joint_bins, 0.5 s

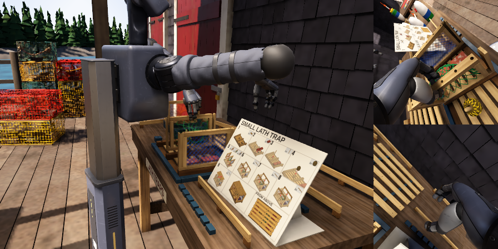R joints 113 67 -106 126 68 -71 64, 490 -251 311, -2 0 -100, 100 1 -2, 59, tips 15 10 124, 24 84 125, 6 84 125, -10 41 66, -22 39 59. L joints 111 41 -122 133 96 -32 -26, 341 50 221, 17 0 -99, 26 96 4, 13, tips 15 -29 125, 24 -57 126, 6 -57 124, -10 -43 56, -22 -41 51. Torso joints 818. Base. Camera -408 -1009 545, 54 80 -27, 83 -56 2

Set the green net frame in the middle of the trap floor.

128 128 128 128 128 128 128 158 128 128 128 128 128 128 128 128 128 128 128 128 128 128 128 126 126 124 127 125 132 127 1 128 128 128 128 128 128 128 128 128 128 128 128 128 128 128 128 128 128 128
